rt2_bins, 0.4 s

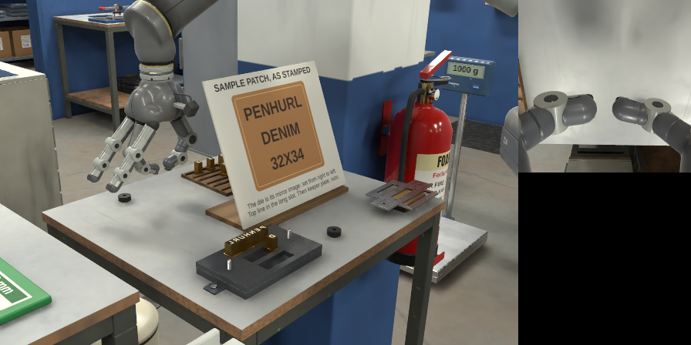R 724 -226 65, 1 -1 -100, 61 79 0, 13, tips 0 -19 158, 30 123 158, 0 17 160, -30 124 157. Base. Camera 418 760 446, 11 -93 -35, -99 -12 1

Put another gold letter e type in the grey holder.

0 88 63 135 128 129 127 233 128 128 128 128 128 128 128 128 128 128 128 128 128 128 128
